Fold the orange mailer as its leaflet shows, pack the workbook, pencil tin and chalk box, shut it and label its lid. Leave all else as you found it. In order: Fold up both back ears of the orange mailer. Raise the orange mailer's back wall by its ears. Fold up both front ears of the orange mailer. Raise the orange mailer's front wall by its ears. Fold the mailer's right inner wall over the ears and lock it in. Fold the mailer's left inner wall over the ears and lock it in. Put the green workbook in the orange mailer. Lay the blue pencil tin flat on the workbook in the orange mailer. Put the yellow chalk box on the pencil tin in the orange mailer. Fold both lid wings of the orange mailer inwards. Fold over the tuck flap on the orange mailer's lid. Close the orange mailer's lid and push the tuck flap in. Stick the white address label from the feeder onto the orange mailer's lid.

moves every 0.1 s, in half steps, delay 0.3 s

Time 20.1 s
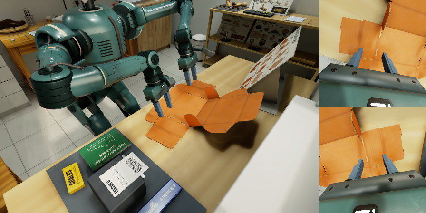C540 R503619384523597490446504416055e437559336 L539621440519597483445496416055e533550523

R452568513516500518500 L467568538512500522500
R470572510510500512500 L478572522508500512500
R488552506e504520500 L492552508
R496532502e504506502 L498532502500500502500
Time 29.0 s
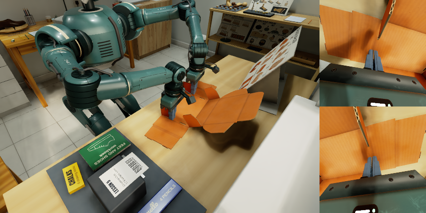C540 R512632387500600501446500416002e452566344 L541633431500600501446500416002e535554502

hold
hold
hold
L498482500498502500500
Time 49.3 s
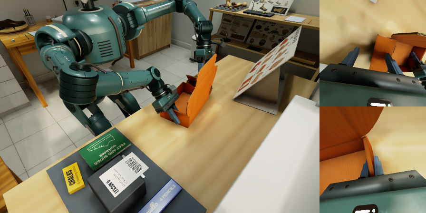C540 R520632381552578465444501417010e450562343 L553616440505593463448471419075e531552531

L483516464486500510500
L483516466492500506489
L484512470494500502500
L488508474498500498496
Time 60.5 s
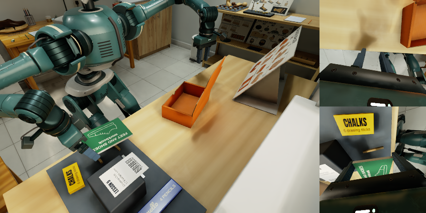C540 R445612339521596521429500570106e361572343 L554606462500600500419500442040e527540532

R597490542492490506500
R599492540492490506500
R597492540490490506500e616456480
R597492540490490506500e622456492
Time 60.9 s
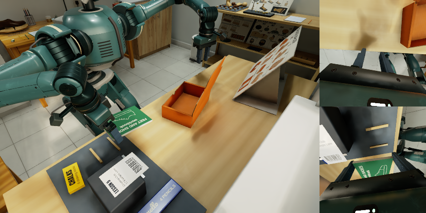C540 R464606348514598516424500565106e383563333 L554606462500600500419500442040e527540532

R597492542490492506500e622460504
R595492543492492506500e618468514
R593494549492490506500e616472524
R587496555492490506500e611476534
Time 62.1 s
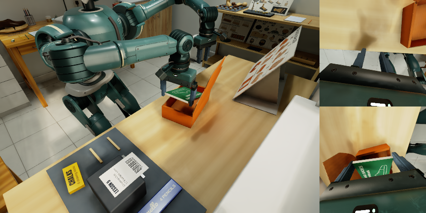C540 R519605388500600501415500553106e454548350 L554606462500600500419500442040e527540532

hold
hold
R500500500
hold
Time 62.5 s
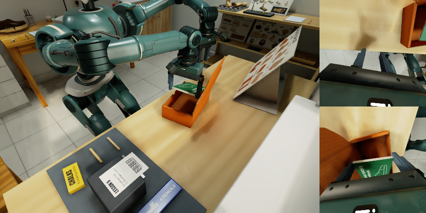C540 R523606395500600500414500552106e460548355 L554606462500600500419500442040e527540532

R500514500
R500542500
R500558500e504518498
R500560502e506520500
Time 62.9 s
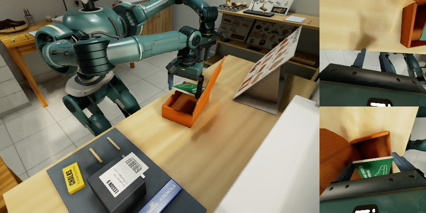C540 R523606395500600500414500552106e460548355 L554606462500600500419500442040e527540532

R500548502
R500536502
R500526500
R500524500
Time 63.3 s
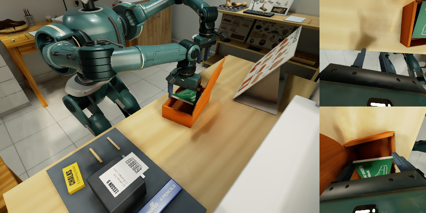C540 R524619395500600500414499552106e461553355 L554606463500600500419500442040e527540532

R500520500500500500510
hold
hold
hold
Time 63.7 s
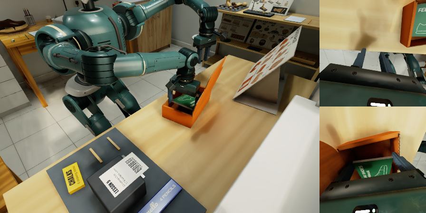C540 R524625395500600500414499552107e462556355 L554606462500600500419500442040e527540532

R500494500500500500490
R500482500500500500490
R492462490500500500460
R480440470498502500460
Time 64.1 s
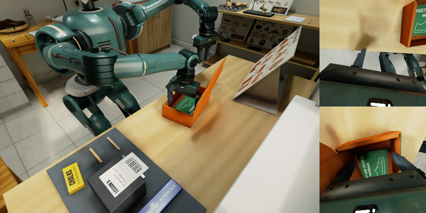C540 R524624395500600500414500552105e462556355 L554606462500600500419500442040e527540532

R465440447498504502500
R451460427496506504500
R441478415496508504500
R441486413496510504500
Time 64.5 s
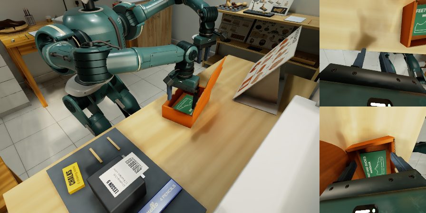C540 R521615391500600499415500552099e459552352 L554606462500600500419500442040e527540532

R445488409496510504500e433492461
R453492407496508506500
R466496401494508506500
R480502396494508504500
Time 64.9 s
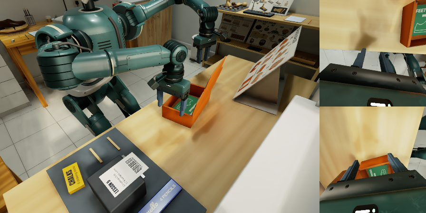C540 R507610370497600496419500559074e441549340 L554606462500600500419500442040e527540532

R492506396496508504500
R496510394496508504500
R498510394494508504500
R500508396494508504500
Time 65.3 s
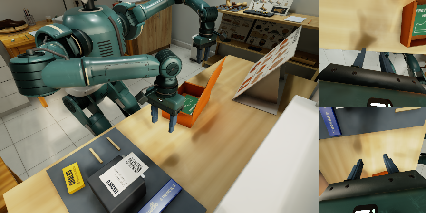C540 R502609348493600493423499563059e432551336 L554606462500600500419500442040e527540532

R500512394496508504500e508508502
R500520396496506502500e516506504
R500530398494506502500e524514506
R500540402494508504500e532526510
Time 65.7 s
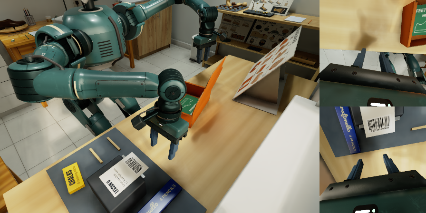C540 R501612324490599491427499568059e432553335 L554606462500600500419500442040e527540532

R501536428494506502500e528524508
R503518466496502500500e514514504
R502504494
hold
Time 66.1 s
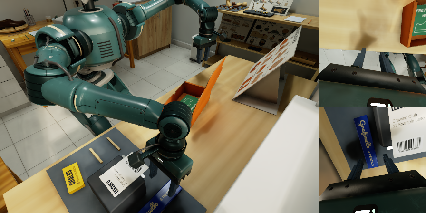C540 R501618306487599489430499572059e436556336 L554606462500600500419500442040e527540532

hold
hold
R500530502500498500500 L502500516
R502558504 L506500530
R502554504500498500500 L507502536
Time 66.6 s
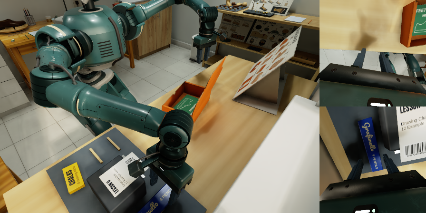C540 R501620303487598488430500572059e438558337 L554606462500600500419500442040e527540532

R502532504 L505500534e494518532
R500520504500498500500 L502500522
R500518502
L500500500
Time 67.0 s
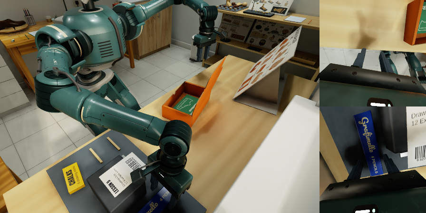C540 R501629304488598488429500571059e439563337 L555606469500600500419500442040e526543539

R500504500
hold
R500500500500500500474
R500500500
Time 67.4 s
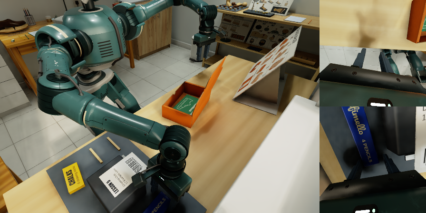C540 R501632304488598488429500570059e439564337 L555606470500600500419500442040e525543540

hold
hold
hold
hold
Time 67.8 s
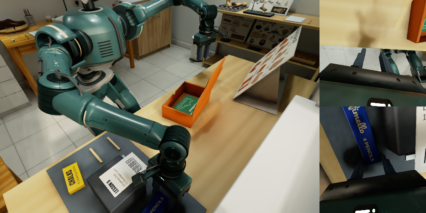C540 R501632304488598488429500570047e439564337 L555606470500600500419500442040e525543539

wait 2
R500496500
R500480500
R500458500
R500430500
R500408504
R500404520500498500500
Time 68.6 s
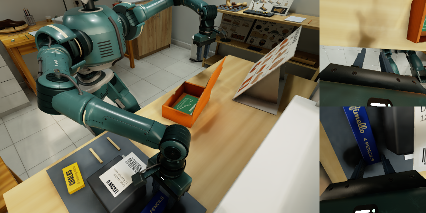C540 R501629304488598488429500570045e438562337 L555606470500600500419500442040e526543539

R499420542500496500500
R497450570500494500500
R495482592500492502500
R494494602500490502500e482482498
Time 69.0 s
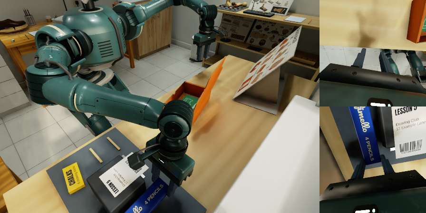C540 R501613306488599488428500570044e437555337 L555606470500600500419500442040e526543539

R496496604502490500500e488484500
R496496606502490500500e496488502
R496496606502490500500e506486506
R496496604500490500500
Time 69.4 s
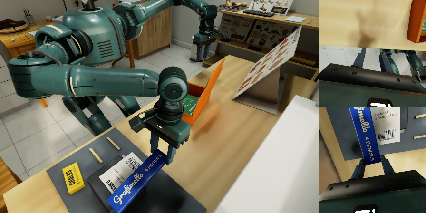C540 R500606327489598486424500565044e431549336 L555606470500600500419500442040e526543539

R496498604500490500500
R502500604502490502500
R512502604502490502500
R529508596500494500500
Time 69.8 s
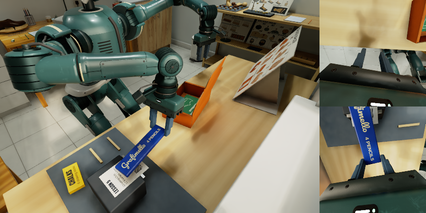C540 R499605350490598485419501559044e433546337 L555606470500600500419500442040e526544539

R543512591
R551516587500498500500
R555518587e573502555
R555518587e569500561
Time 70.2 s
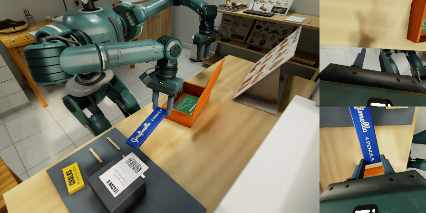C540 R503606372491598485416500554044e446545344 L555606470500600500419500442040e525543539

R553516587500498500500
R555516585
R555516585500498498500
R553518585500496498500
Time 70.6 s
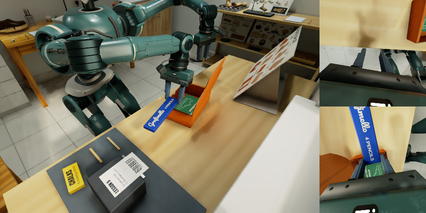C540 R515610392490598485415500553044e462546358 L555606470500600500419500442040e526543539

R551516581
R531510550
R510502514
hold
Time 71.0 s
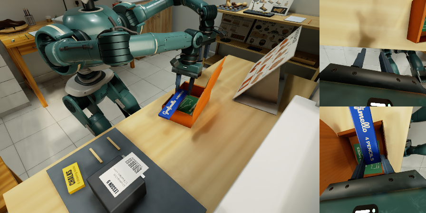C540 R527613411490598485414500551044e475551376 L555606470500600500419500442040e526543539

hold
R500500500
hold
R500512500
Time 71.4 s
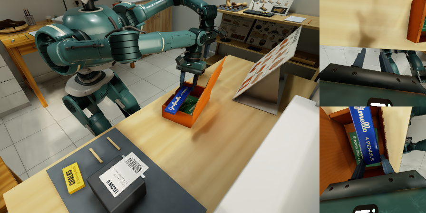C540 R530614415491599485414500551044e475551377 L555606470500600500419500442040e526543539

R500534500
R500550500500502500500
R500556500
R500550500
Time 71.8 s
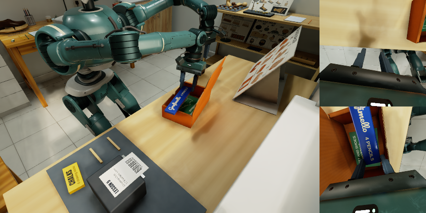C540 R530616415491598485414500551045e476553377 L555606470500600500419500442040e526543539

R502538502
R500530502
R500524500
R500518500502502498510
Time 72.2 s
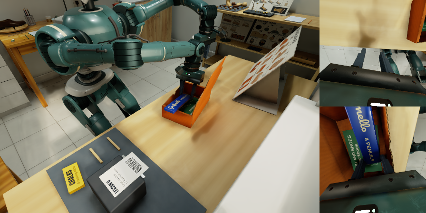C540 R530627415490598485415500552045e477558378 L555606470500600500419500442040e526543539

hold
R500506500502500500500
hold
L500500500
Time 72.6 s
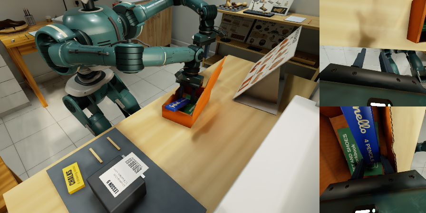C540 R530631415491598485415500552045e477560378 L555606470500600500419500442040e526543539

hold
R500488500
R500470500
R498446494500500500512
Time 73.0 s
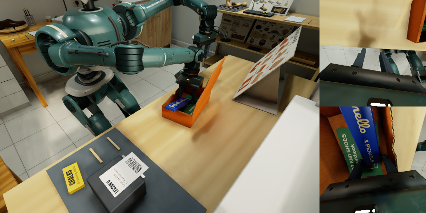C540 R530632415491599486415500552055e477561378 L555606470500600500419500442040e526543539

R490422484
R477422466500494500500
R461446441502482500500e457458437
R449468423504476502500
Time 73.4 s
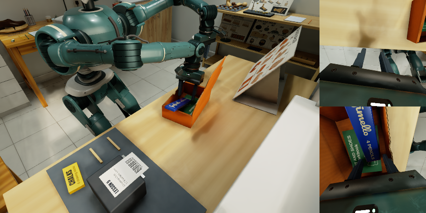C540 R529623414491599486415500552061e476557377 L555606470500600500419500442040e526543539

R443482415504476502500
R441490413504476500500
R443492415504476500500
R443492415504476502500
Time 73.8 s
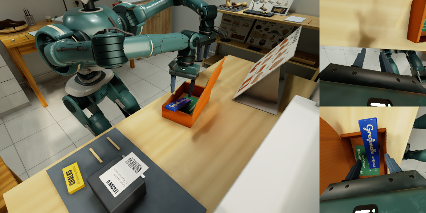C540 R520612400493599486409499540067e467548364 L555606470500600500419500442040e526544539

R443492415504478502500
R441492417504478502500
R435494419504476502500e411500453
R431498425502476502500e409504459
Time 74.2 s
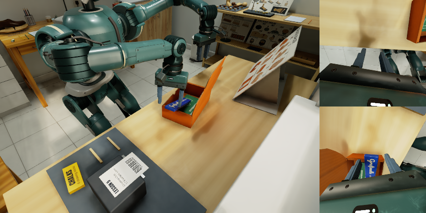C540 R507610381496599488403498523067e451548347 L555606470500600500419500442040e525544539

R425502431502476500500
R421504435504476500500
R417504437504476502500
R417506441504476502500
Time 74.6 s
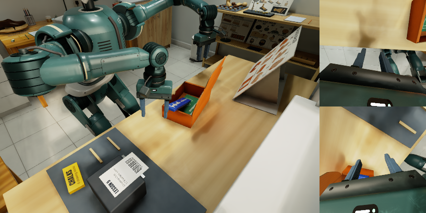C540 R493609364497599490400498505067e430549336 L555606470500600500419500442040e526543539

R417506441504474502500
R417506441504474502500
R417506441504476500500
R417508441504476500500
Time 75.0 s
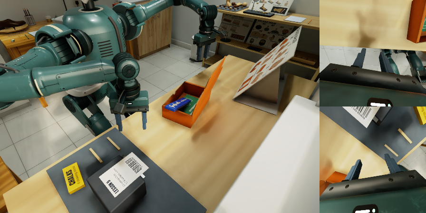C540 R472610348499600493401498483067e401557330 L555606470500600500419500442040e526543539

R417510441504476502500
R417514441504474502500
R417520441504474502500
R419528443504474502500
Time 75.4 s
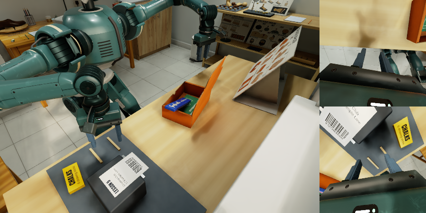C540 R454612335500600497406499465067e379565334 L555606470500600500419500442040e526543539

R421536445504474500500e441534537
R441530459502480500500
R472514482
R494504496
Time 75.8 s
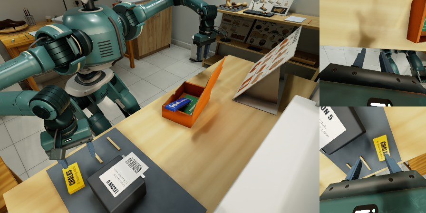C540 R436618323500600500415500447067e363572342 L555606470500600500419500442040e525544539

hold
hold
L484498472500472506515
L471496446500446512500
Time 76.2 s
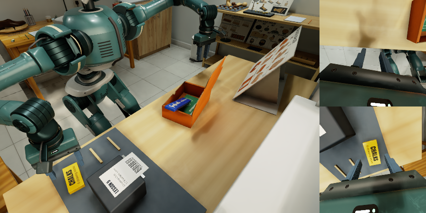C540 R432620320500600500417500444067e361573343 L555606470500600500419500442040e525544539

L465494433500438514500
L465494433500436514500
L467496435500436514500e509484452
L467496433498436516500e507484454
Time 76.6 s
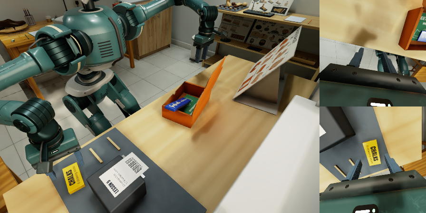C540 R432620320500600500417500444067e361573343 L550606461493600499441495419055e528542532

R500500500 L467494433498438516500e505488458
L465496431500436514500e505492458
L465500429500436514500e503490458
L465506429498438514500e501490458
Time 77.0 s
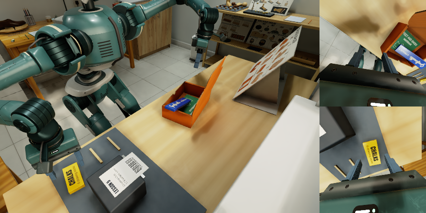C540 R432620320500600500417500444067e361573343 L544605448485599494480491402055e529539524

L463512421498436514500e501494450
L459518413500436516500e501496442
L457524411500438516500e497496438
L457528411498436514500e493496436
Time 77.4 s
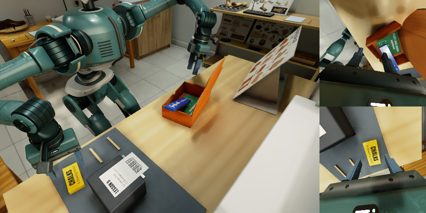C540 R432620320500600500417500444067e361573343 L535606430480597484535491407055e530537511

L459528411498436514500e489494432
L463526419500442514500e487496434
L479516452500464508500
L492506484
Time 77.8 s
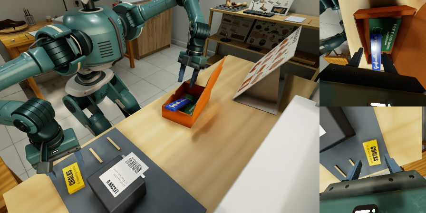C540 R432620320500600500417500444067e361573343 L525612410480594473575497434055e528536496

L500500498498498500500
L500500500
L500504498
L494528486498498500500
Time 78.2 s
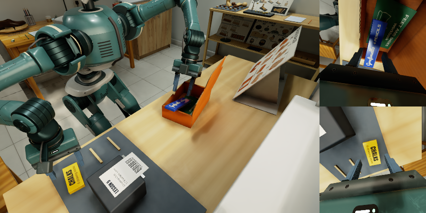C540 R432620320500600500417500444067e361573343 L522614404481593470585500447055e527535491

L488552472496496502500
L490548474
L494530482
L494518488498498500500
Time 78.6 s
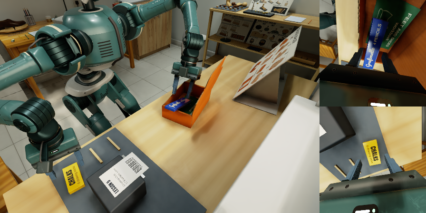C540 R432620320500600500417500444067e361573343 L521620401481593468585500448055e528539487

L496516492
L498512496
hold
hold
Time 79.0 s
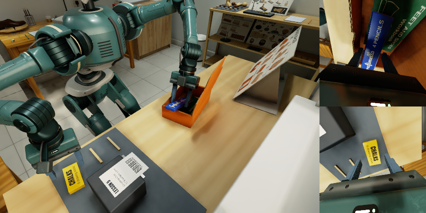C540 R432620320500600500417500444067e361573343 L520625397481592467586500449055e528542484

L500498500500500500478
hold
hold
L500500500
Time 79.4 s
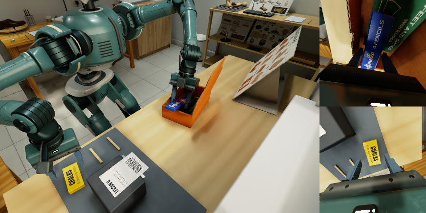C540 R432620320500600500417500444067e361573343 L520626397481592467586500449054e528542484

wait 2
L500498502
L506488510506500496500
L514476518512500494500
L518482528512500492500
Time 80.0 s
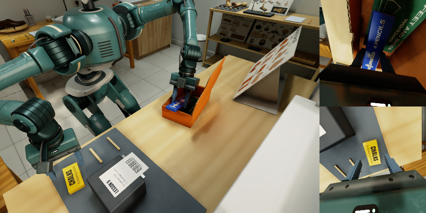C540 R432620320500600500417500444067e361573343 L520625397481592467586500449044e528542484

L521494534512498494500
L521504534514498492500
L520506528514500492500
L510506516510500494500
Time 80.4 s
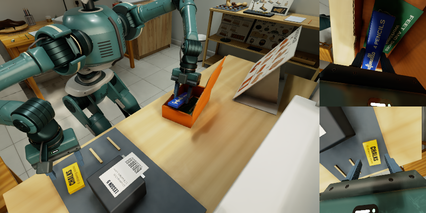C540 R432620320500600500417500444067e361573343 L524622403485596475586500449044e527538485

hold
hold
L500516500510502494500
L500534500518502490500
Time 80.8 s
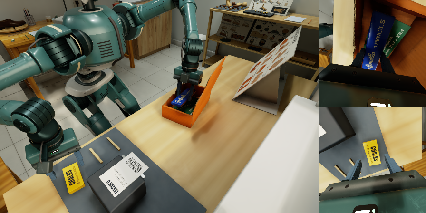C540 R432620320500600500417500444067e361573343 L526623407490598482586500450044e526536485

L498540498520502488500
L500536500516500490500e491520460
L500528500512500492500e498524476
L500520500510500494510e500520484
